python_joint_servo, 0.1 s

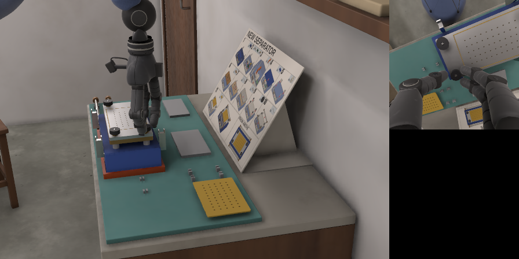R joints 127 28 -114 116 -71 28 107, 660 -82 135, -1 0 -100, 37 93 0, 26, tips 0 -25 176, 15 23 178, -15 25 178. Torso joints 526. Base. Camera 577 -1286 650, 15 90 -41, 98 -18 -2
arm.servo_j([2.225, 0.489, -1.988, 2.020, -1.244, 0.480, 1.869])
arm.gripper.move(0.026)
arm.move_thumb(0.000, -0.025, 0.176)
arm.move_index(0.015, 0.023, 0.178)
arm.move_middle(-0.015, 0.025, 0.178)
torso.move(0.526)
base.move(0.000, 0.000, 0.000)

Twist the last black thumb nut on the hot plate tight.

arm.servo_j([2.225, 0.489, -1.988, 2.020, -1.244, 0.480, 1.870])
arm.gripper.move(0.031)
arm.move_thumb(0.000, -0.027, 0.176)
arm.move_index(0.015, 0.026, 0.178)
arm.move_middle(-0.015, 0.026, 0.178)
